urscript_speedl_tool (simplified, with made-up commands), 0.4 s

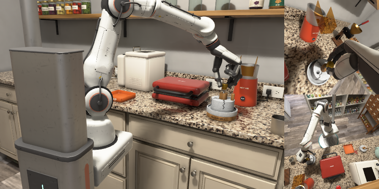R 407 251 1084, 0 100 0, 100 0 3, 21, tips 21 46 176, 34 88 177, 9 89 177, -14 60 80, -31 59 72. Base. Camera 425, 0 28 96, 100 -1 0

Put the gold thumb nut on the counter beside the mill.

speedl(in_tool([-0.122, 0.116, -0.010, 0.00, 0.00, 0.00]), a=5)
rq_move(243)
set_thumb([0.000, 0.000, 0.000])
set_index([0.000, 0.000, 0.000])
set_middle([0.000, 0.000, 0.000])
set_ring([0.000, 0.000, 0.000])
set_little([0.000, 0.000, 0.000])
set_base([0.000, 0.000, 0.000])
